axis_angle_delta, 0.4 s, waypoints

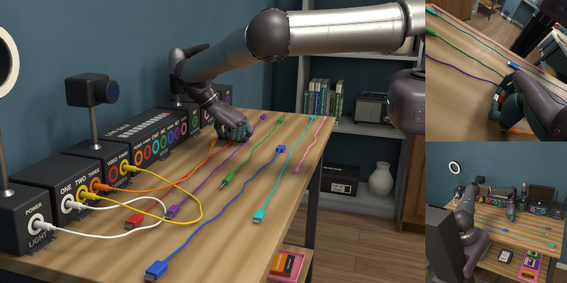R 540 -121 796, 0 -19 -98, -100 0 0, 7, tips 18 31 106, 18 62 108, 7 44 65, -10 42 58, -22 41 52. Base. Camera 184 998 1196, 33 -89 -32, -94 -35 0

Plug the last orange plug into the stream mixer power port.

position: 0.1 0.0 0.1; rotation: 0.08 -0.24 0.97 0.8; gripper: 1.1; thumb: 0.0 -0.3 0.0; index: 0.0 0.3 0.0; middle: 0.0 -0.1 0.9; ring: 0.0 -0.2 0.4; little: 0.0 -0.2 0.7
base: 0.0 0.0 0.0
